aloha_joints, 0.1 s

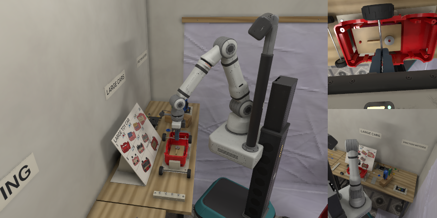R joints -61 18 122 1 39 31, 263 384 135, 0 0 -100, 50 -86 0, 3. Torso joints 482. Camera -390 1251 867, 58 -68 -45, -76 -65 -2
[-1.071, 0.320, 2.128, 0.014, 0.687, 0.533, 0.02, 0.482]

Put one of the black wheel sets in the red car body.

[-0.965, 0.277, 2.203, 0.006, 0.659, 0.433, 0.00, 0.482]
